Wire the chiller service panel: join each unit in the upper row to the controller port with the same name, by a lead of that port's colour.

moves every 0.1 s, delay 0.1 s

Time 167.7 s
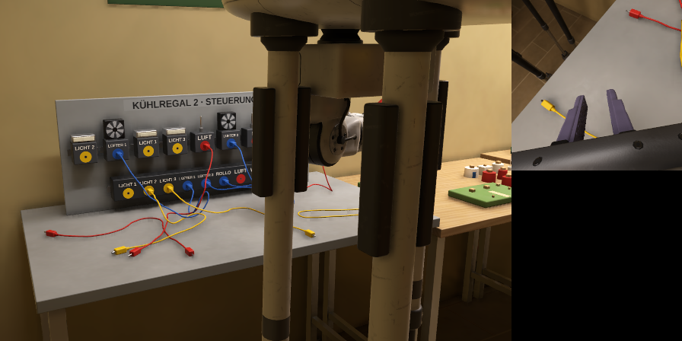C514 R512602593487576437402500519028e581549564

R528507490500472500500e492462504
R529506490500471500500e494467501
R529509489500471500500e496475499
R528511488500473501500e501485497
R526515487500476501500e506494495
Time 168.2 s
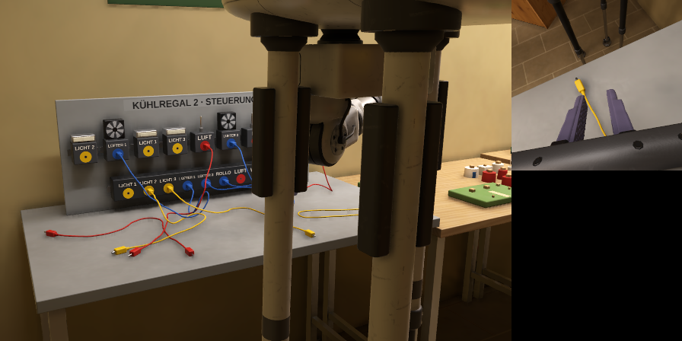C514 R528607587521576439405500468028e579534564

R521517487501483500500
R513518488501492500500
R507515492
hold
R500502499
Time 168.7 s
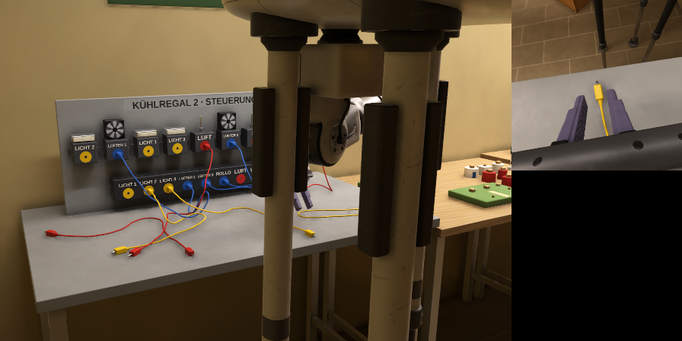C514 R536614582533577445414500449028e582536562

hold
hold
R504509494
R507519489500501500500
R508526488500502500500e507511496
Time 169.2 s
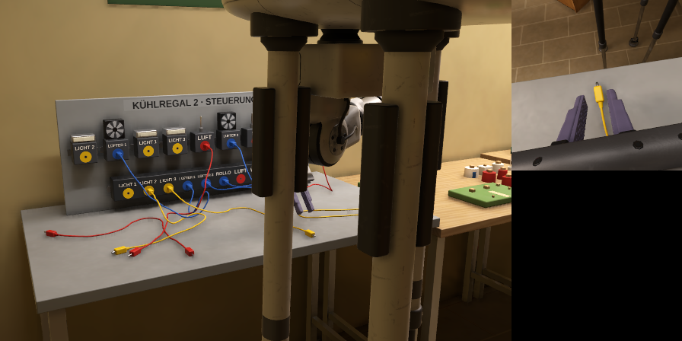C514 R537619579532577445414500450028e584538561

R507526490500502500500
R504524494
R501519498
R500511500
hold
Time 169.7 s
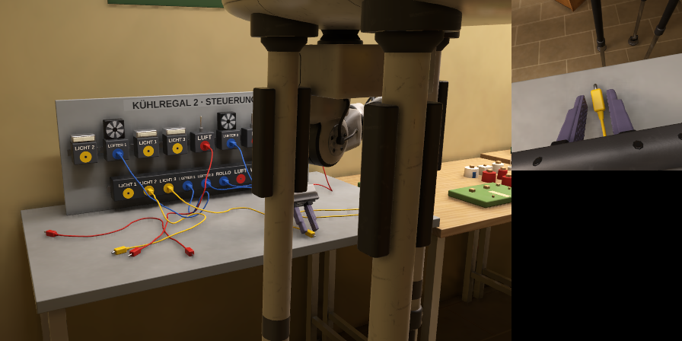C514 R539629577531577444413500451028e585544561

hold
R500500500500500500472
hold
hold
hold
hold
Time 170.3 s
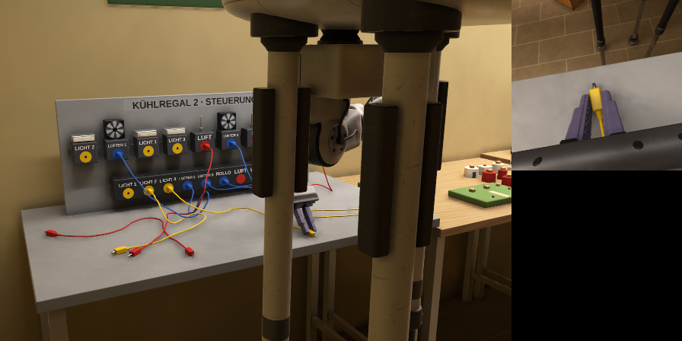C514 R539630577531577444413500451014e585545561

hold
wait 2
R500487501
R498474501500502500500e501483498
R493464504500509500500e501478497
R487462507499516500500
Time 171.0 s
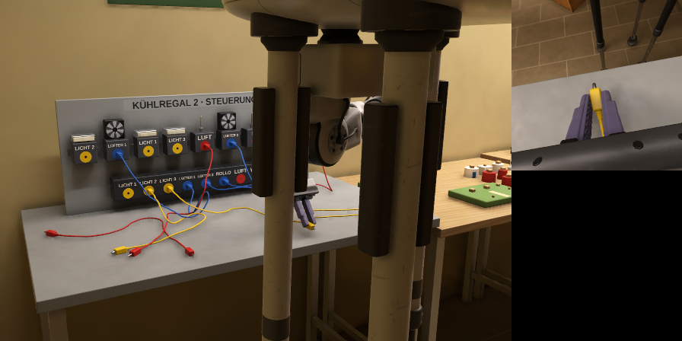C514 R539623577530577443412500453014e586541560

R481465511499522500500
R477469512499526499500e500492499
R476472512499528499500e500489498
R476473513500528500500e501489497
R476475514500528500500e503493496
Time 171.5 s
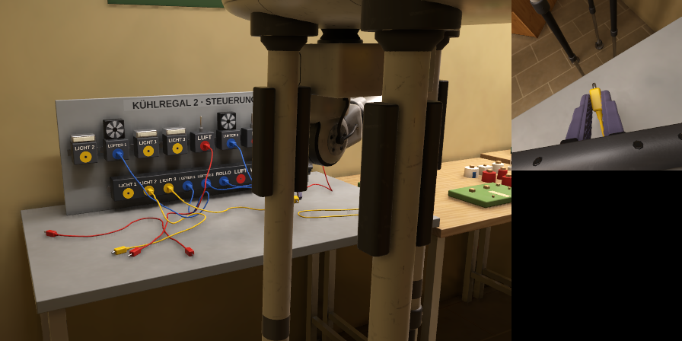C514 R526604583500577436400500501014e586533559

R475476514500528500500e504493495
R474479514499528500500e504493495
R474481514499528500500e504491494
R473483514500528500500e506496494
R473485515500528500500e509504493
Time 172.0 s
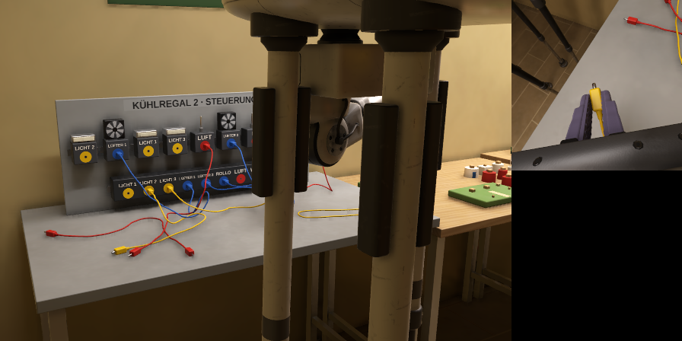C514 R512593591468576444413500550014e588529556

R472487515500528500500e509505493
R472489516500528500500e508506494
R471490516500528500500e507506495
R472492516500529500500e506499494
R472493516500529500500e502490495
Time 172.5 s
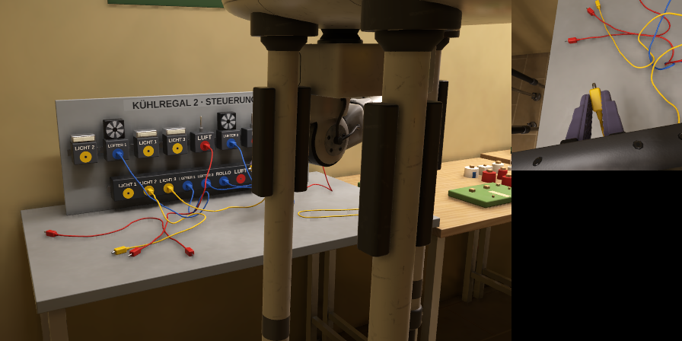C514 R498587600444576467450500586014e592531553

R471494516500528500500e501493497
R471495516500528500500e498494500
R471496517500528500500
R471497517500528499500
R471498517500528499500e485475505
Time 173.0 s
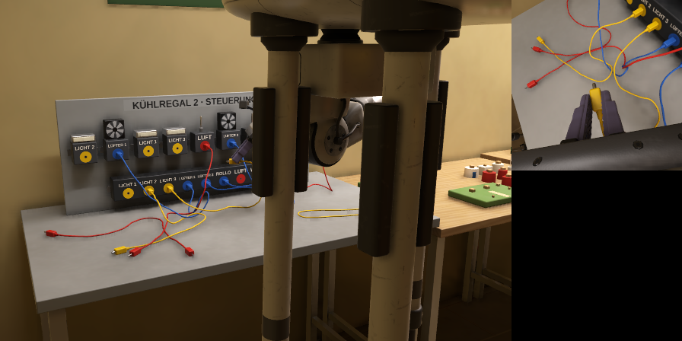C514 R484584608435576496493500600014e591527553

R471499517500529499500e480475507
R472499518500529499500e473468508
R473498518500528499500e463458507
R473498517500528500500e454454506
R475498515500526500500e454463506
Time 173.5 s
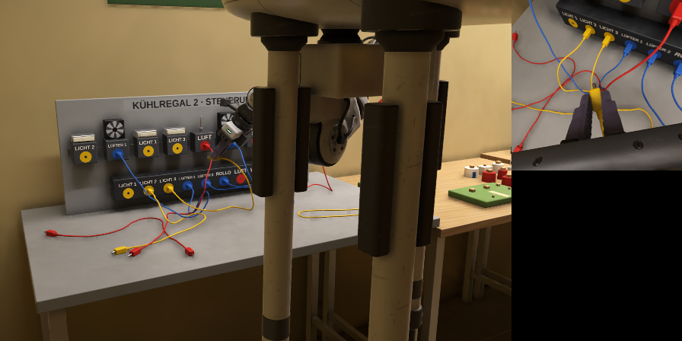C514 R467583618443576531548500588014e573506557

R476498514500525499500e461480509
R476498516500525499500e466497515
R473498520500527500500e468512522
R472497523500526500500e469524526
R473498524501522500500e470533527
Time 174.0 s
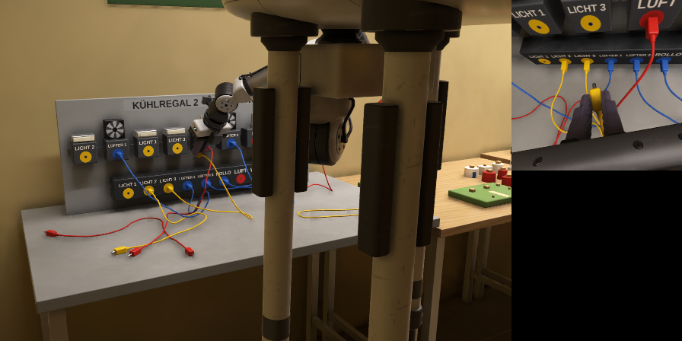C514 R453581627462576553581500558014e554506566

R476499527501516500500e474536524
R479501529500509500500e478535520
R484503528500504500500
R488503524
R492502516
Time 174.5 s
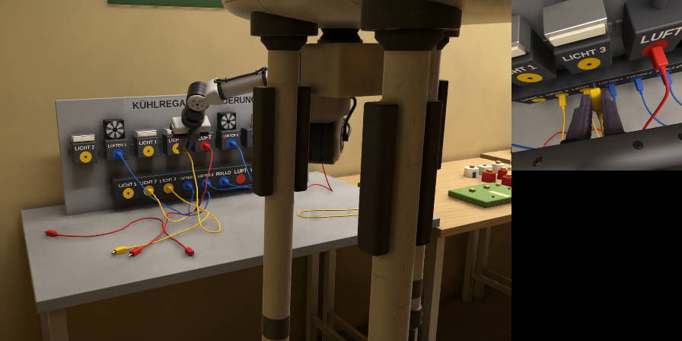C514 R443582640471576558590500544014e544519574

R496500508
hold
hold
hold
hold
R498501503501500501500
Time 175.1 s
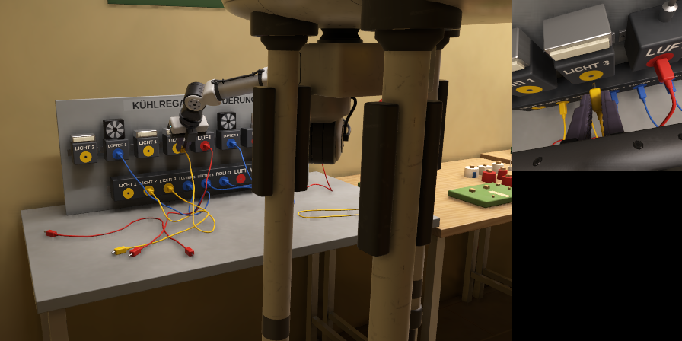C514 R441582643471576559590500544014e541522576

R495501507
R494501509
R495500510501500500500
R495501509502500501500
R495502510503500501500
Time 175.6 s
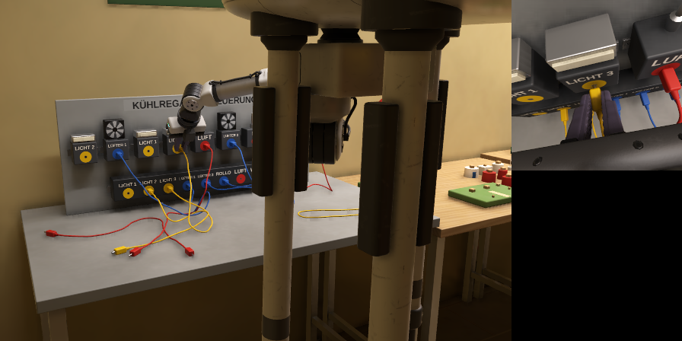C514 R439582646470575560590500544014e539523576

R495503512503500502500e494502501
R495503513503500502500e494502501
R495503512e497504501
hold
R498501506501500500500
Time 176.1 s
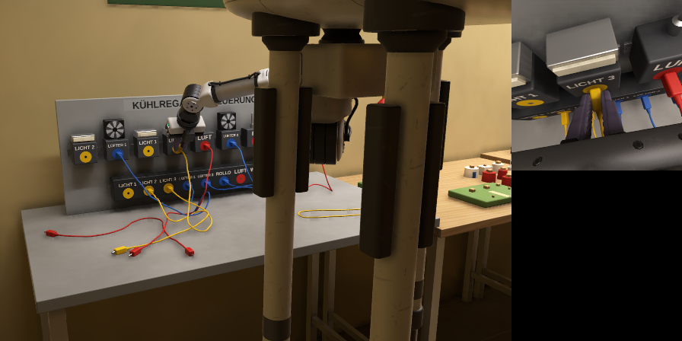C514 R439582647470573561590500545014e538524577

R501499501499500500500
R502499500499500500500
hold
R501499500
hold
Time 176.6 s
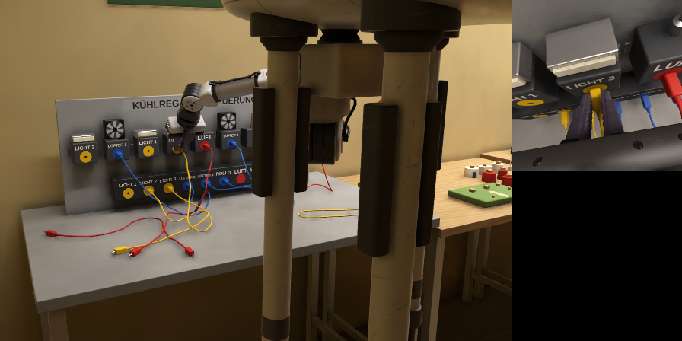C514 R439582647470574560589500545014e538524577

R501499500500501500514
hold
hold
hold
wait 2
R501499499
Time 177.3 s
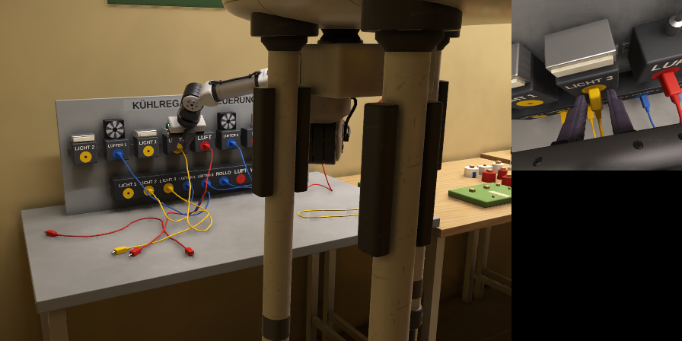C514 R439582647470574560590500544028e538523576

R504491492
R508482484
R512479476e520490494
R515481469499499499500e525496494
R518486461498498499500e531505495
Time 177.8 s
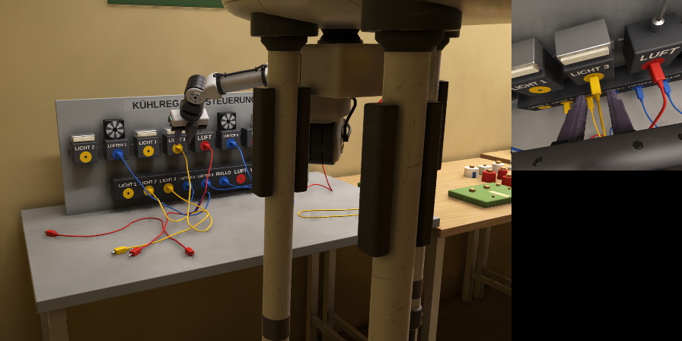C514 R444574637470575559590500545028e546520574

R519492454498495499500
R513500451499487499500
R504507452499478499500
R496513458499473500500e528511493
R492516464499471501500e520516496
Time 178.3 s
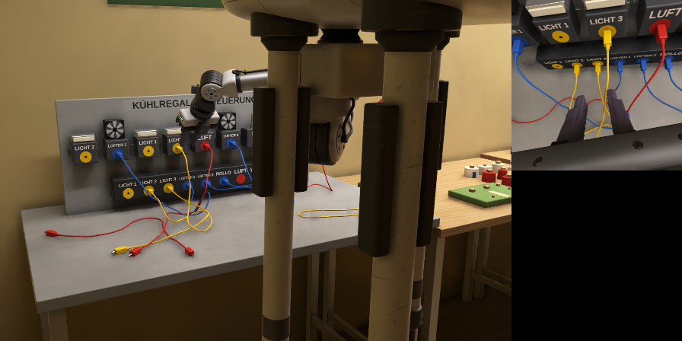C514 R449574616459576550577499564028e560522571

R490516468499471501500e515518498
R489515470500471500500e511519500
R488516470500471500500e506521502
R488516471500471501500e504523503
R489515471500471501500
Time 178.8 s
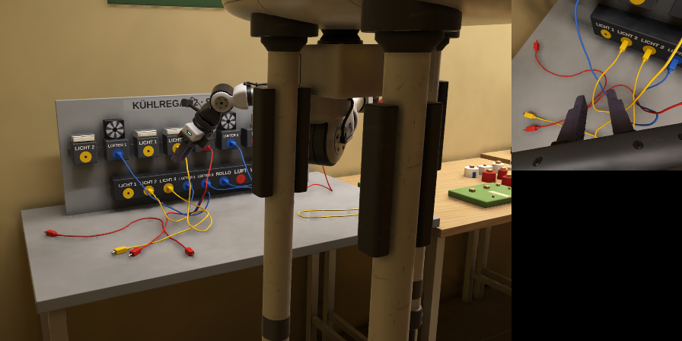C514 R443584598438576519530500595028e568533570

R490515471500471500500
R490515471500471500500
R489515471500471500500
R489515471500471501500e484529507
R490515471500471501500e481524507
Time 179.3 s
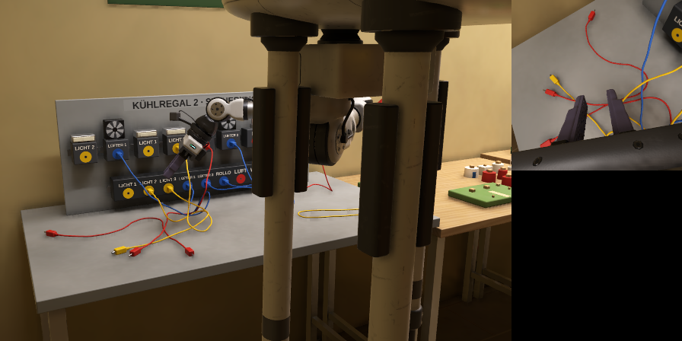C514 R438591584437577489483500599028e565546573

R490516471500471500500e478523507
R490516471500471500500e474522507
R490515471500471500500e470518507
R491516471500471500500e469516506
R490517471500472501500e467515505
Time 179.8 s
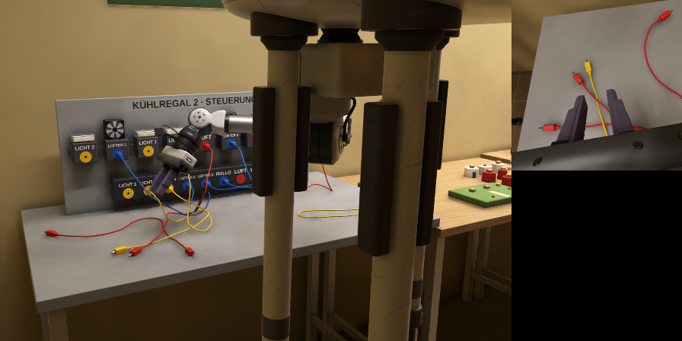C514 R432601567453576456432500573028e549560577

R490519471501473501500e464513504
R490521471501475500500e464511503
R490522473500479500500e468510501
R492522479500488500500
R494519486
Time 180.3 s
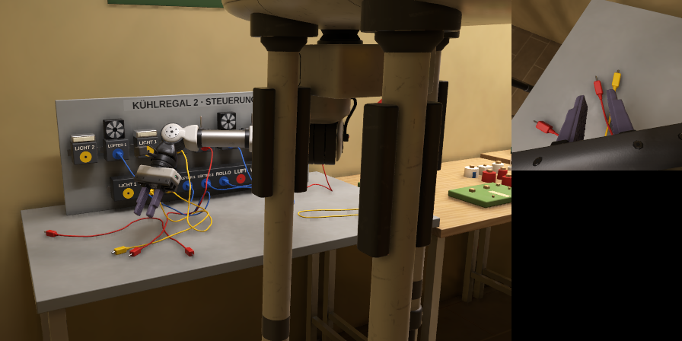C514 R427612553474576441409500541028e532566578

R497511493
hold
hold
hold
R497510494
R494521487
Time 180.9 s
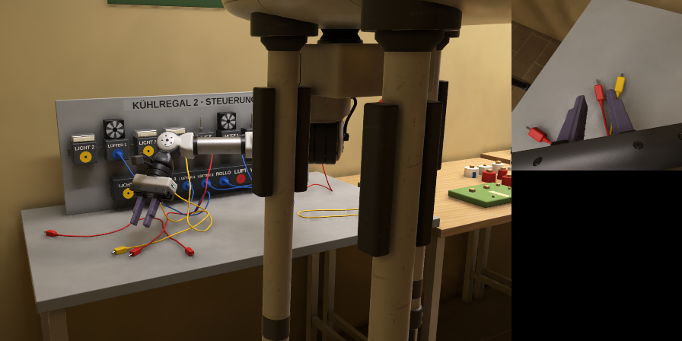C514 R426615551474577442409500541028e531569578

R493527485e493512497
R495526488e495511497
R497525493e497511497
R499521498e498510497
R500512500
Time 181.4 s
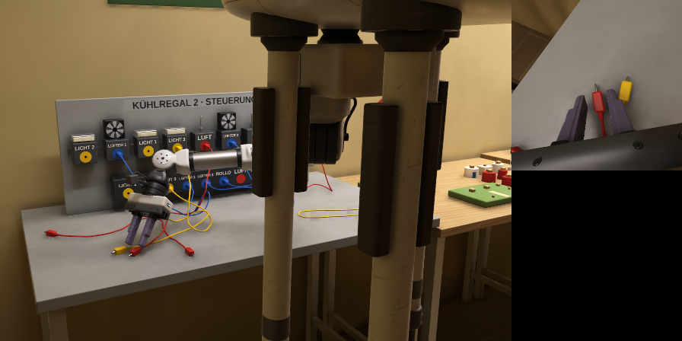C514 R423627545474577441409500541028e529574576

hold
hold
R500500500500500500472
hold
hold
hold
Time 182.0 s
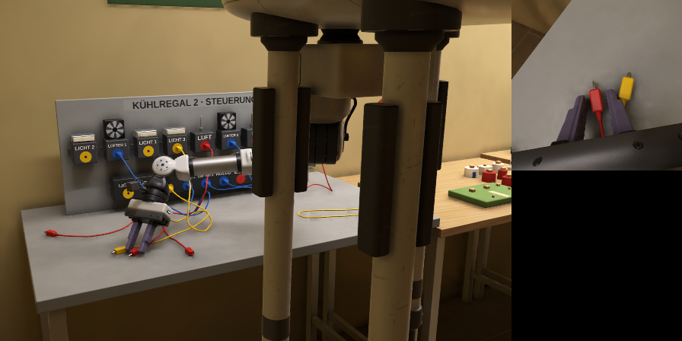C514 R423631545474577441409500541027e529575576

hold
hold
hold
hold
R501487501500501500500
R503473502500502500500
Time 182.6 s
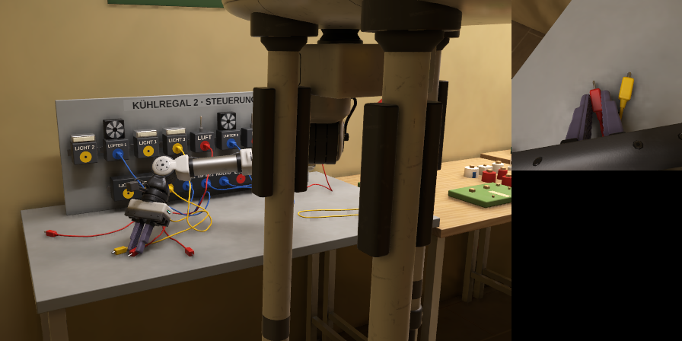C514 R423629545473577441409500541014e529575576

R510464509500506500500e519481505
R519463517500512500500e532479504
R528465525499518500500e549483499
R534469530499522500500e557484494
R536472533499523500500e558483490
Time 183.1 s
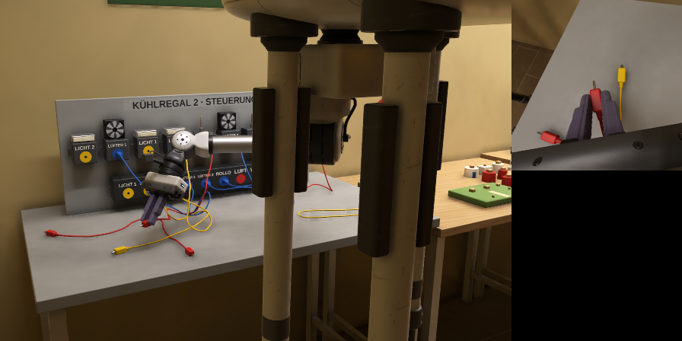C514 R435610555459576450422500563014e549565576

R536472533500524500500
R537474533500524500500
R539476534499524500500e551485478
R540479535499524500500e549484475
R540483535500524500500e545486473
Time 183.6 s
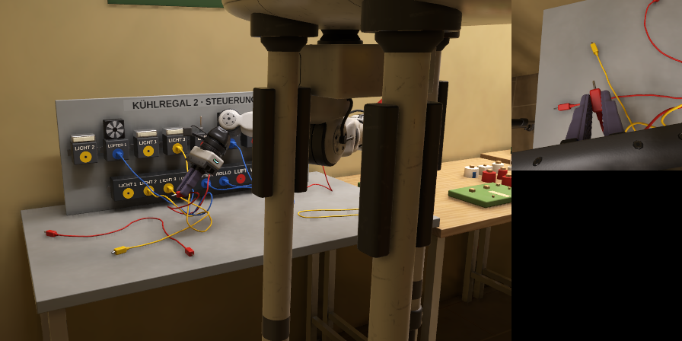C514 R455597573441576472457500590014e577557566

R541487536500524500500e541490471
R542490537500523500500e538490470
R543494537500523500500e532490471
R543498538500523500500e529493471
R543501538500523500500e524494473
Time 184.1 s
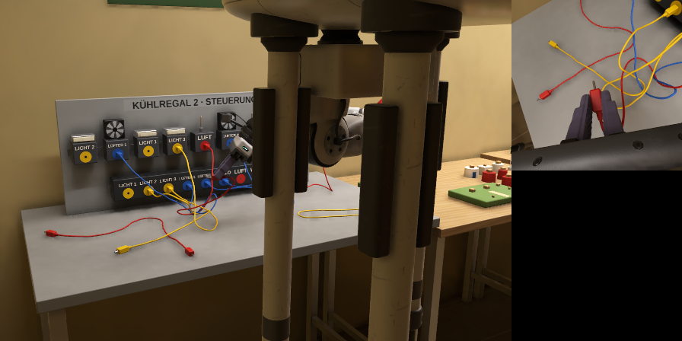C514 R476592590435576496494500600014e593553554

R544503537500522500500e521496474
R543506537500522500500e517496477
R542507539500522500500e514495481
R540509541500523500500
R537510543500524500500
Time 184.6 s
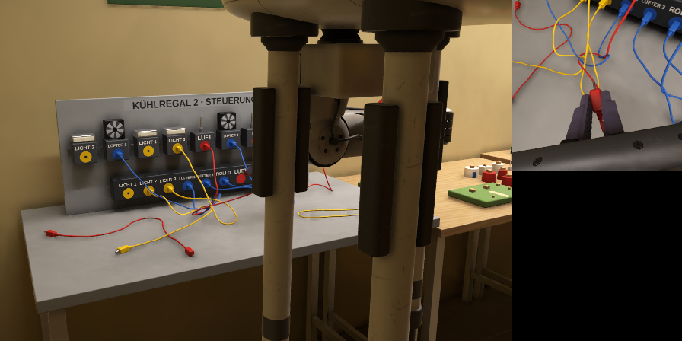C514 R501596613439575525539500592014e605550539

R531510547500525500500e500490501
R524514549500526499500
R512517552500525499500
R501520553500524500500
R492521553500523500500
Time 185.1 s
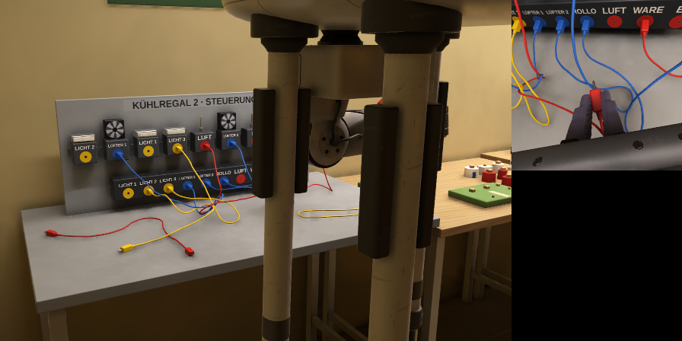C514 R511602636454575547572501569014e603548543

R486520551501521499500
R483517545501516499500e465508534
R483513539501511500500e467505529
R484509535500506500500e469507524
R482508532e469509522
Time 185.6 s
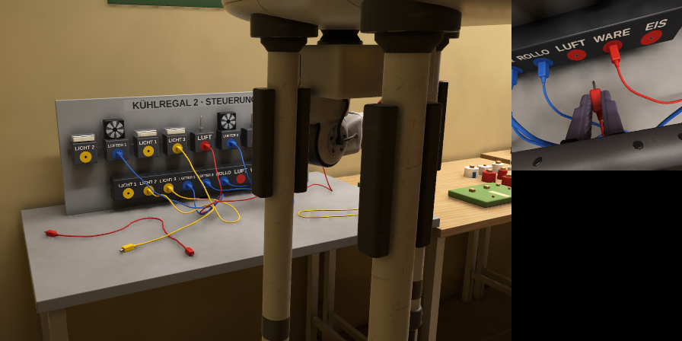C514 R505610660469575559589500545014e586551560

R480508523e473506518
R478509512
R479508502
R481507496
R488505496
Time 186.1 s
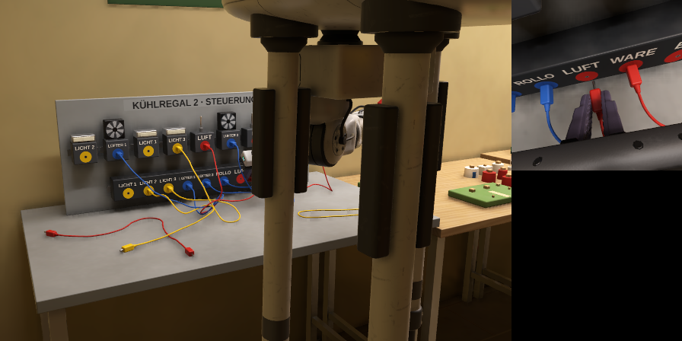C514 R494614668470575559589500545014e573556569

hold
hold
hold
R499501504501500499500
R498503509
R496503511
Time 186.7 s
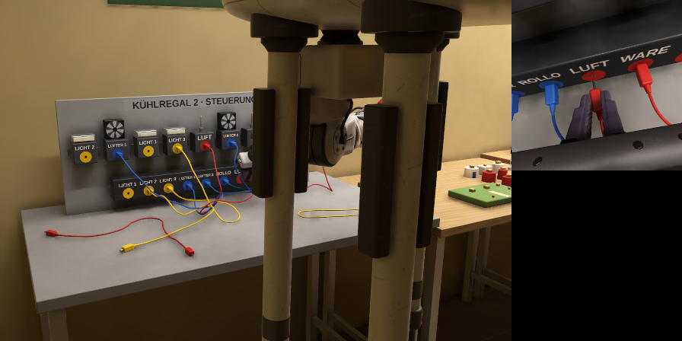C514 R492615669470575560589499545014e572556569

R495501511
R495500510501501500500
R495501511502501501500
R494502512503500501500e491501504
R494503513504500502500
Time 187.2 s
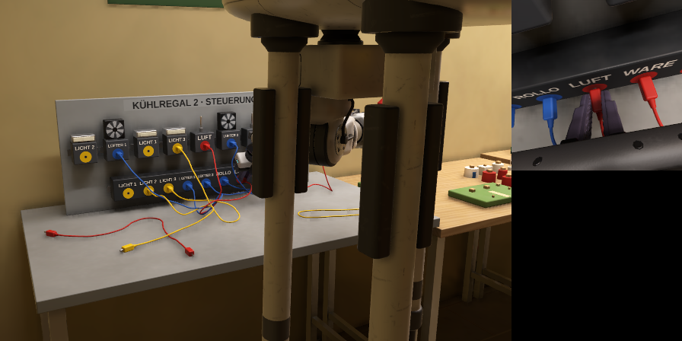C514 R490616673470574561590499544014e567558571

R495503512
R495503511503500501500
R498501506501500500500
R501499500499500499500
R501499499
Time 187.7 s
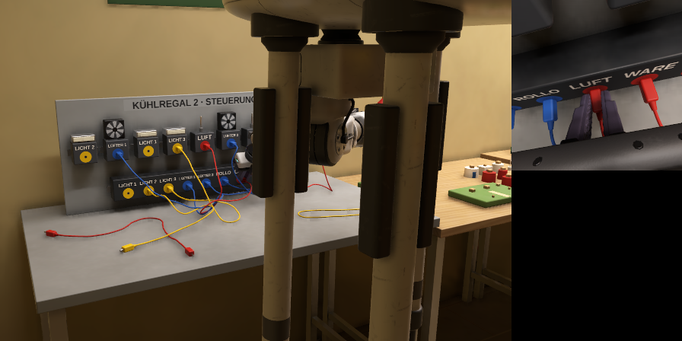C514 R490615673471574560589499545014e567557572

hold
hold
R501499500499500500514
hold
hold
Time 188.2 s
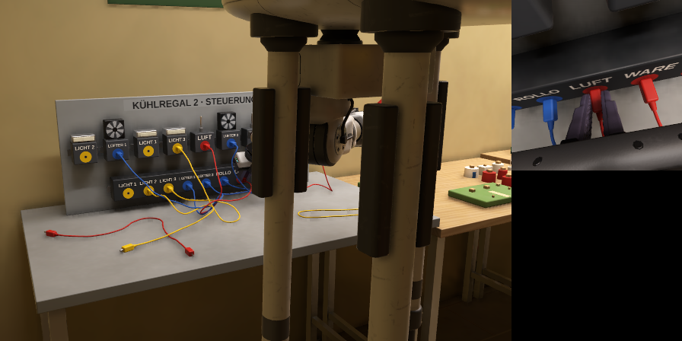C514 R490615673471575559589500545014e567557572

hold
R500498498
R503491492
R507481485
R511473480e524482488
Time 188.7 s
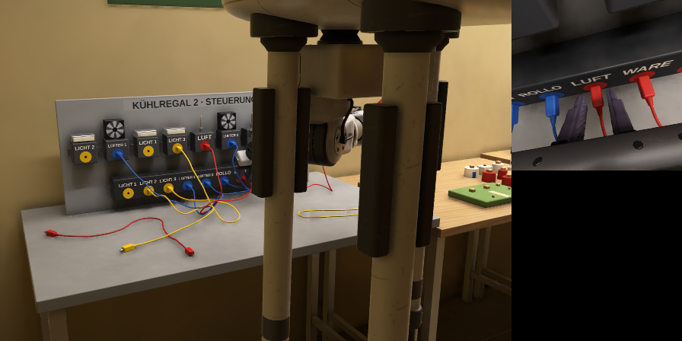C514 R491613671471575560589499545028e569556571

R512470475e525479487
R514466471
R517464468498500500500
R523465467498502499500e529475478
R529470468498506499500e529475475
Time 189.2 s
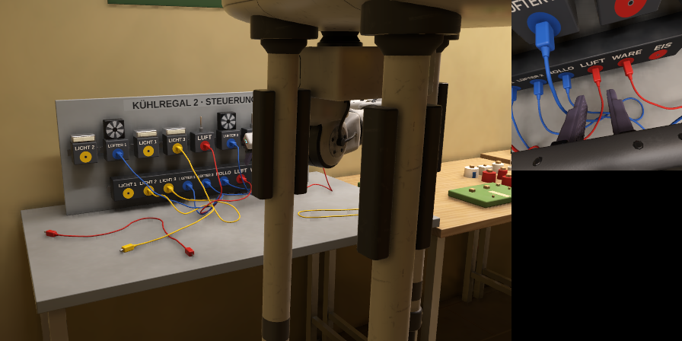C514 R501594655472576559590500543028e585543561

R538481475499514500500e525480476
R548496482498521500500
R553505489499526500500
R554510492499528500500
R554512493500528500500e511500487
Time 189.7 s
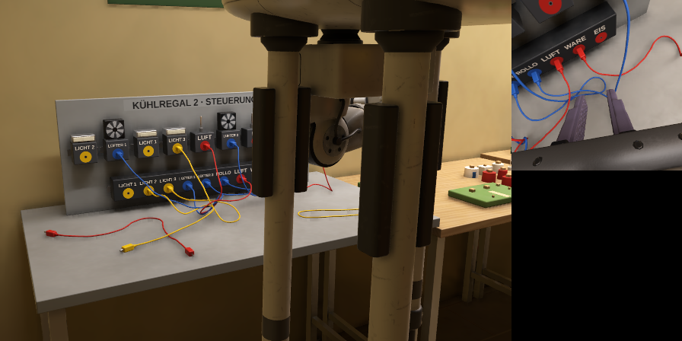C514 R522590646492576564599500512028e595538551

R554512493500528499500
R554512493500528499500
R554512493499528500500e507504492
R554512493499528500500e506503493
R554511492499528499500e505503494
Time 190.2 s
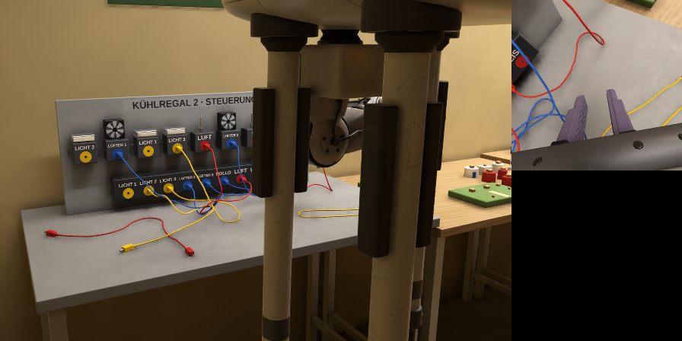C514 R551596642524577560592501462028e601539545

R554512492500528499500e504505495
R553512493500528499500e503508497
R553512493500528500500e503508497
R553512492499527500500e502507498
R553513492499527499500e501508499
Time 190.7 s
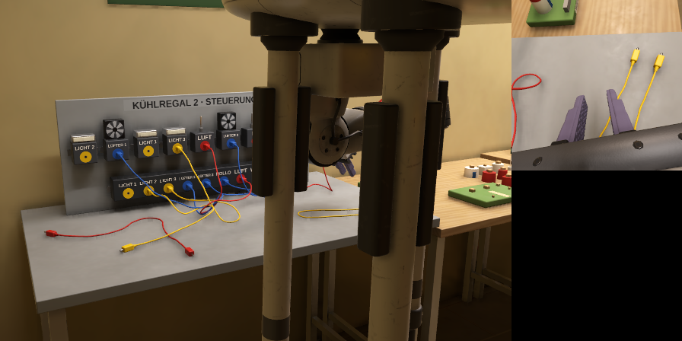C514 R583603637552577537558500419028e603543542

R551514494500526499500e499511502
R545517496500521500500e499513503
R538518498500516500500e498510503
R527519500500509500500e498511503
R516516502
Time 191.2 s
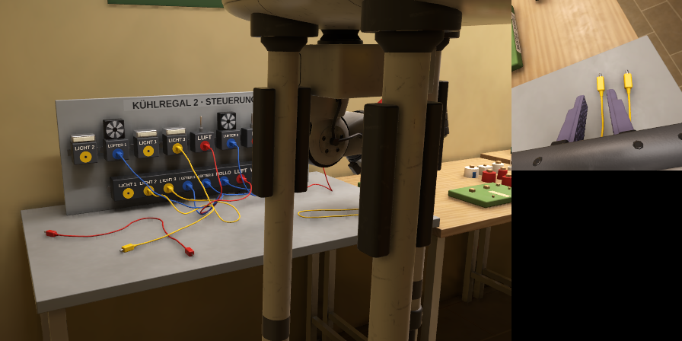C514 R605612635562577517527500404028e603549543

R506510502
hold
hold
R500500500
R502502500500501500500
R509509502500504500500
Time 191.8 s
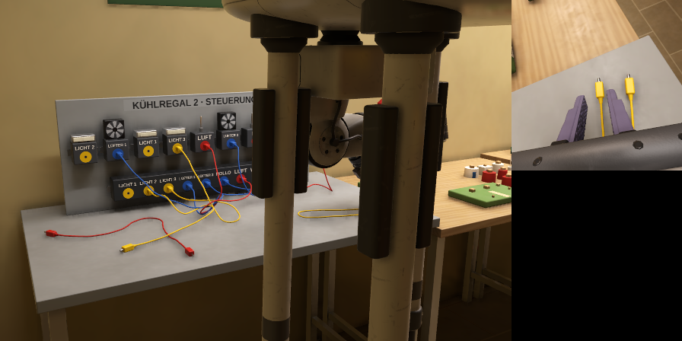C514 R607615636562577518527500404028e602551543

R515517504500506500500
R517523504500506500500
R515525503500506500500e493513507
R509523502e493512508
R502520501e496510503
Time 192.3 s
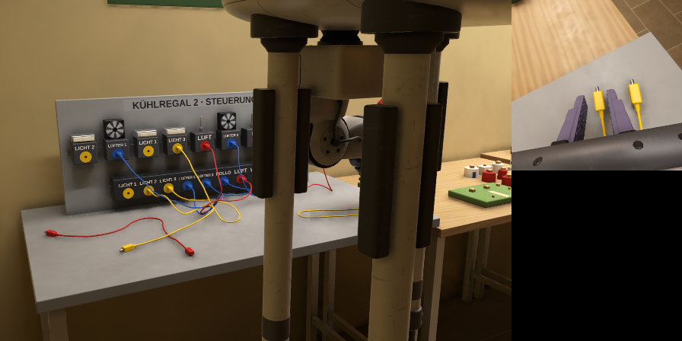C514 R614625637563577511517500401028e599558547

R500512500
R500504500
hold
R500500500500500500472
hold
hold
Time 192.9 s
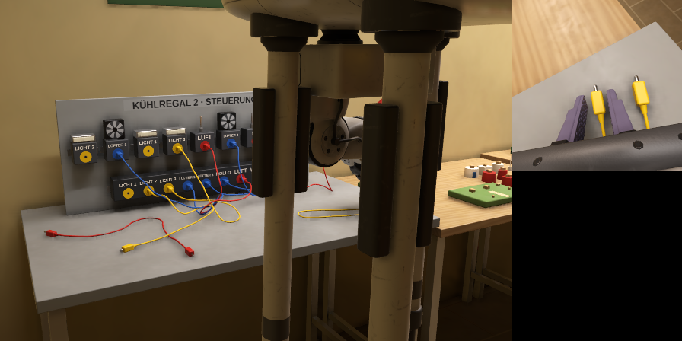C514 R614629637563577511517500401028e599559547

hold
hold
hold
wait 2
R499486499
R496473498500499500500
